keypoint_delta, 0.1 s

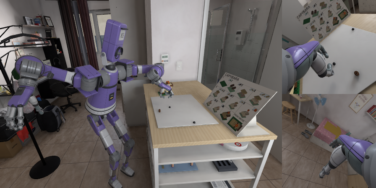R -482 288 498, 0 100 -1, -7 -1 -100, 96, tips 15 -12 123, 21 106 124, 4 106 125, -13 107 122. L 173 457 999, 0 100 0, -99 0 11, 13, tips 17 -27 106, 17 -67 107, 6 -43 74, -10 -40 66. Base. Camera 553, -2 38 93, 100 6 0

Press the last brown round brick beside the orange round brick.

R500500500500500500500500500t500500500 L465518465505500499496500501t500500500i500500500m500500500r500500500 B500500500
